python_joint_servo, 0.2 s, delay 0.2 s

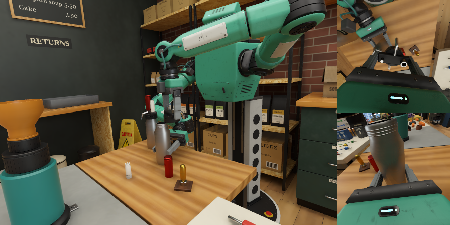R joints 54 7 -92 95 -22 -64 -94, 595 181 53, 87 42 -26, 44 -90 0, 59. L joints 111 45 -113 105 103 -79 48, 572 231 201, 0 0 -100, 14 99 0, 83. Torso joints 617. Base. Camera 908 788 323, -49 -85 -18, -86 51 -6
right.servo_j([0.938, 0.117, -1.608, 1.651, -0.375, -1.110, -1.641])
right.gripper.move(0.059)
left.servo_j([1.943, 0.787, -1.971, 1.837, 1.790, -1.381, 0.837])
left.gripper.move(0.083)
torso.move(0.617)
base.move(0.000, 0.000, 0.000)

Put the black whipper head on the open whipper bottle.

right.servo_j([0.939, 0.117, -1.608, 1.652, -0.374, -1.111, -1.642])
right.gripper.move(0.048)
left.servo_j([1.937, 0.673, -1.975, 1.699, 1.832, -1.360, 1.158])
left.gripper.move(0.072)
base.move(0.000, 0.000, -0.001)
